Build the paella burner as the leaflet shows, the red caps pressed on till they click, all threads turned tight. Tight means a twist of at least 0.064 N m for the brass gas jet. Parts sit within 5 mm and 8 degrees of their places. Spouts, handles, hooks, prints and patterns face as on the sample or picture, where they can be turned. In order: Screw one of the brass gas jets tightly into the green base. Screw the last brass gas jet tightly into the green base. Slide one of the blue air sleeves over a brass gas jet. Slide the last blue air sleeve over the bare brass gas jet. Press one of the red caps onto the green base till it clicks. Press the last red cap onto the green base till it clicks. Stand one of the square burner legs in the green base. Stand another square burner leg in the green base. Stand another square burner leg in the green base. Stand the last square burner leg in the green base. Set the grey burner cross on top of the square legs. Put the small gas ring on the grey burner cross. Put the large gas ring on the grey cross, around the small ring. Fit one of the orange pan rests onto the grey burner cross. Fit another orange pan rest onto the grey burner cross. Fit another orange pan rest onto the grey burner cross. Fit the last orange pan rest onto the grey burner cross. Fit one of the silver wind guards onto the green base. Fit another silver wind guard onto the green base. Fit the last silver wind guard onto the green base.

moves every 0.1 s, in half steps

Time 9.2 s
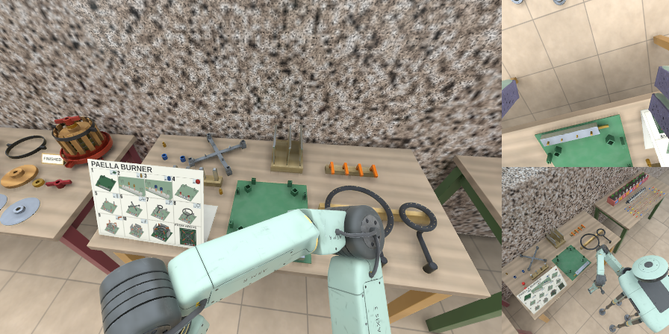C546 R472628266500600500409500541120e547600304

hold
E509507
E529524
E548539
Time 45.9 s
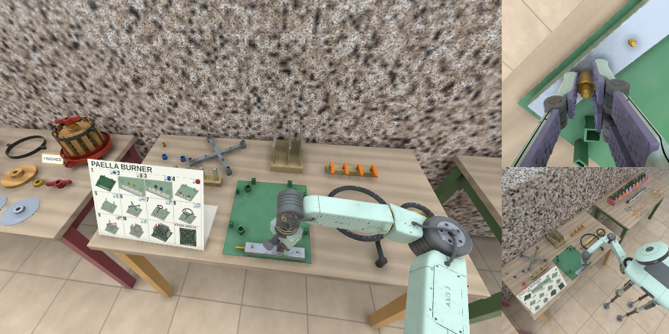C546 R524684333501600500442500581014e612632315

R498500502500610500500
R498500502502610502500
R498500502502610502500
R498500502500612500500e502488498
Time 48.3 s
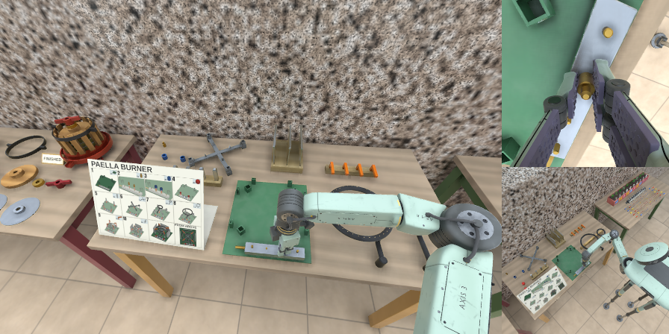C546 R524684334499600500524500403014e611613311

hold
R500500500500500500510
hold
hold
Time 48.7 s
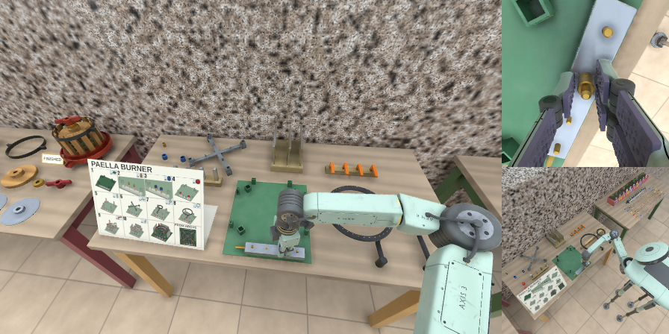C546 R524684334499600500524500403020e611613311

hold
R500498500
R500486500
R500466500
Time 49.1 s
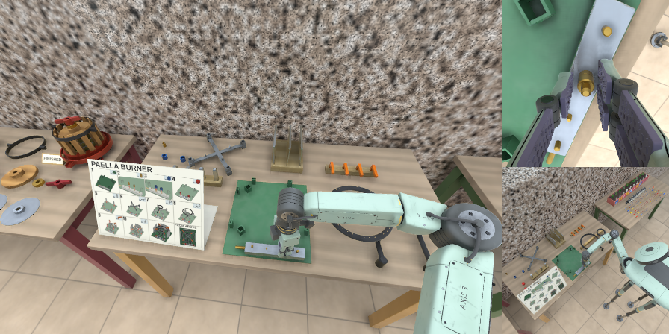C546 R524682334499600500524500403024e611612310

R500438500
R500418500
R500412500
R500418500500500500510
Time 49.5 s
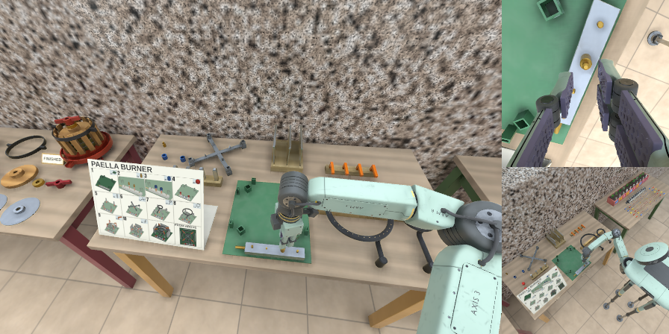C546 R524667334499600500524500403024e611605308

R500440500
R500464500
R500484500
hold
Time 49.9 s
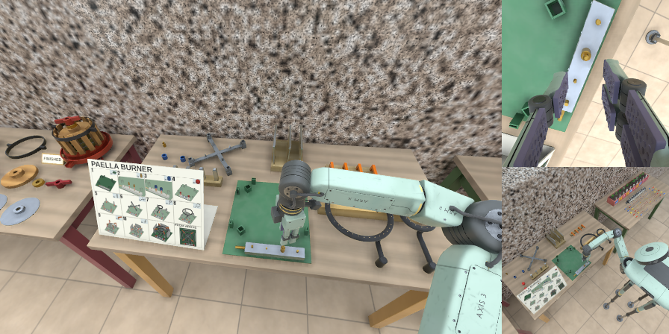C546 R524658334499600500524500403034e611601306

hold
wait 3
R498500500
R492494499500498500500e495506507
R480482499503492504500e489506510
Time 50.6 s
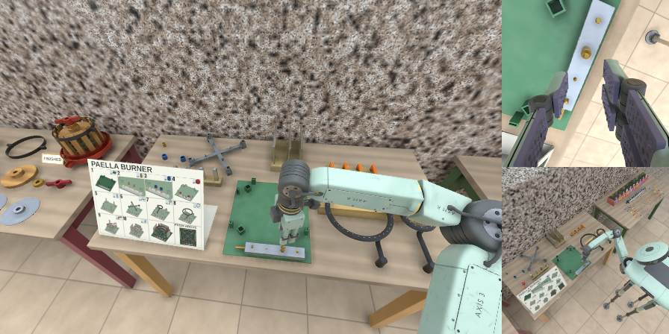C546 R523657333499600500525501403034e610601306

R463468497505486507500e483502510
R449454495505482509500e476498513
R434440489508476513500e466496517
R423426482510470517500e460496520
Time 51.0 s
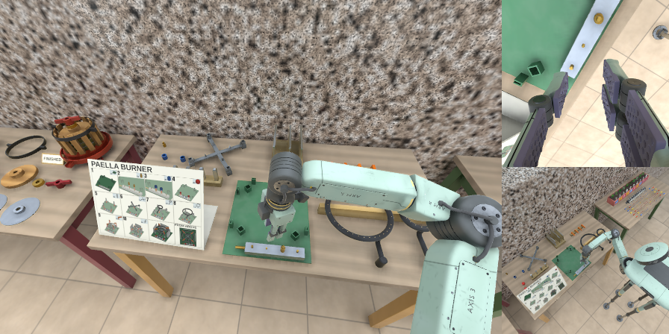C546 R511646332491599505540508408034e605601309

R416414473511466519500e454496520
R408398462511460523500e446496521
R404386449512456527500e440498522
R404372434512452531500e434498521
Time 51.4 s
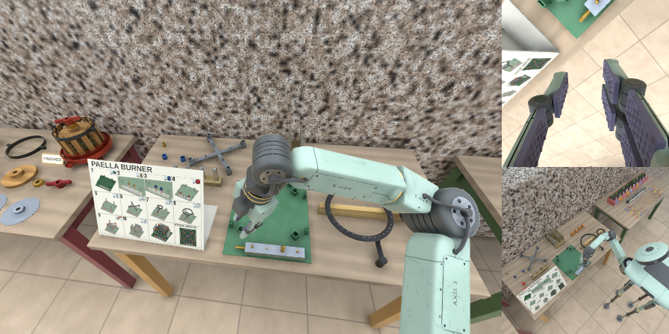C546 R494627324475597507559521422034e594600314

R408360420513446533500e428496520
R420352406513444535500e424496517
R432340390511438539500e417498515
R452336383510436543500e413500512
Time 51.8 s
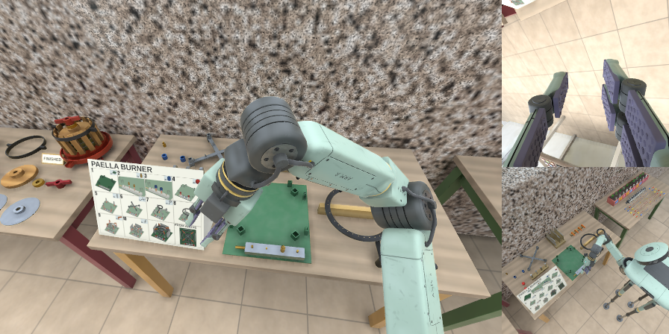C546 R476591302447585498578548459034e577599317

R474336380508434545500e410500506
R498336379507432548500e407500501
R520334380505428550500e402502495
R542342393501428552500e400502490
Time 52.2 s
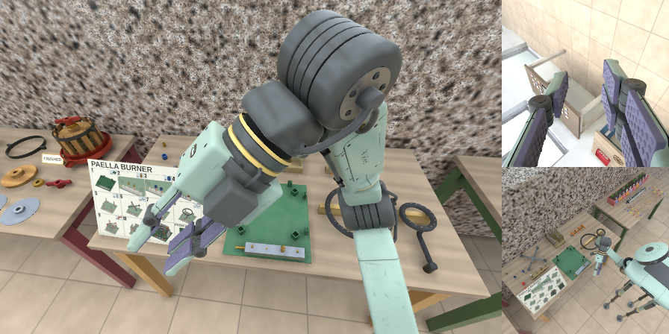C546 R477556277429563469566575500034e558598317

R560352411497428555500e401506485
R576370435495428553500e402506479
R585382456491428554500e403506473
R590396480488426556500e400508465
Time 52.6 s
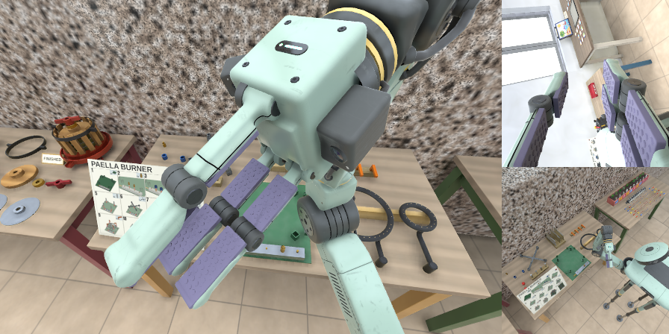C546 R491532265434538435532592521034e537598313

R583416505483430555500e406510460
R576434526479432555500e407512456
R562450542477432554500e410512448
R544468555473436550500e416512447
